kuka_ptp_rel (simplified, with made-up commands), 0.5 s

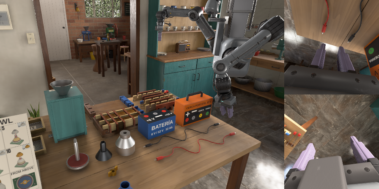R joints 145 1 140 66 80 69 -135, 540 -377 415, 0 0 -100, 0 -100 0, 94. L joints 17 132 -52 127 -61 32 -36, 130 521 126, -32 -20 -93, 66 -74 -7, 32. Torso joints 452. Base. Camera 507 1533 638, 9 -92 -38, -99 -11 1

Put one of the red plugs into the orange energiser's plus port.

L: PTP_REL {A1 -1.97, A2 -3.85, A3 -8.79, A4 -3.12, A5 5.34, A6 -5.59, A7 -12.31}
